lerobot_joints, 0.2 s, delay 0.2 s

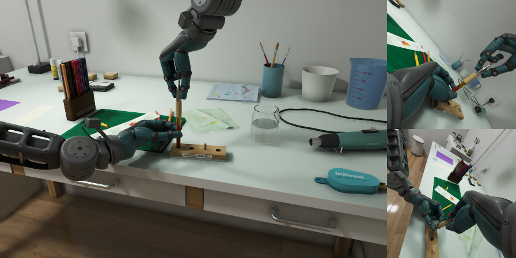R joints 102 51 -123 109 97 -33 -13, 495 -147 154, -2 -6 -100, 44 90 -7, 1, tips 14 34 125, 16 56 126, 6 44 65, -10 42 58. L joints 27 16 -80 80 97 35 29, 485 -143 56, 28 -96 -4, -96 -28 1, 4, tips 16 -39 124, 22 -59 123, 5 -58 122, -10 -40 67. Torso joints 423. Base. Camera -123 -373 372, 86 27 -43, 29 -96 0
{"right_j1.pos": 102.4, "right_j2.pos": 51.1, "right_j3.pos": -122.5, "right_j4.pos": 109.5, "right_j5.pos": 97.0, "right_j6.pos": -33.2, "right_j7.pos": -12.7, "right_grip.pos": 1, "right_thumb_x.pos": 14.4, "right_thumb_y.pos": 34.1, "right_thumb_z.pos": 124.9, "right_index_x.pos": 16.0, "right_index_y.pos": 56.5, "right_index_z.pos": 126.3, "right_middle_x.pos": 6.3, "right_middle_y.pos": 44.1, "right_middle_z.pos": 65.2, "right_ring_x.pos": -9.8, "right_ring_y.pos": 41.8, "right_ring_z.pos": 58.4, "left_j1.pos": 27.4, "left_j2.pos": 16.2, "left_j3.pos": -79.9, "left_j4.pos": 79.6, "left_j5.pos": 96.9, "left_j6.pos": 34.9, "left_j7.pos": 29.3, "left_grip.pos": 4, "left_thumb_x.pos": 16.3, "left_thumb_y.pos": -38.9, "left_thumb_z.pos": 124.3, "left_index_x.pos": 21.7, "left_index_y.pos": -58.7, "left_index_z.pos": 122.9, "left_middle_x.pos": 4.6, "left_middle_y.pos": -57.8, "left_middle_z.pos": 121.8, "left_ring_x.pos": -10.1, "left_ring_y.pos": -40.2, "left_ring_z.pos": 66.5, "t1.pos": 422.7, "forward.pos": 0.0, "left.pos": 0.0, "turn_left.pos": 0.0}

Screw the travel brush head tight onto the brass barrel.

{"right_j1.pos": 103.6, "right_j2.pos": 51.1, "right_j3.pos": -123.2, "right_j4.pos": 117.3, "right_j5.pos": 62.1, "right_j6.pos": -39.8, "right_j7.pos": 44.5, "right_grip.pos": 0, "right_thumb_x.pos": 17.0, "right_thumb_y.pos": 42.6, "right_thumb_z.pos": 122.7, "right_index_x.pos": 17.9, "right_index_y.pos": 48.1, "right_index_z.pos": 123.7, "right_middle_x.pos": 6.3, "right_middle_y.pos": 44.0, "right_middle_z.pos": 64.9, "right_ring_x.pos": -9.7, "right_ring_y.pos": 41.0, "right_ring_z.pos": 59.0, "left_j1.pos": 27.3, "left_j2.pos": 16.4, "left_j3.pos": -79.6, "left_j4.pos": 80.4, "left_j5.pos": 97.6, "left_j6.pos": 34.8, "left_j7.pos": 28.4, "left_grip.pos": 0, "left_thumb_x.pos": 18.3, "left_thumb_y.pos": -59.3, "left_thumb_z.pos": 116.1, "left_index_x.pos": 20.9, "left_index_y.pos": -48.8, "left_index_z.pos": 119.0, "left_middle_x.pos": 4.8, "left_middle_y.pos": -49.7, "left_middle_z.pos": 117.9, "left_ring_x.pos": -10.1, "left_ring_y.pos": -40.4, "left_ring_z.pos": 66.0, "t1.pos": 419.7, "forward.pos": 0.0, "left.pos": -0.1, "turn_left.pos": 0.0}
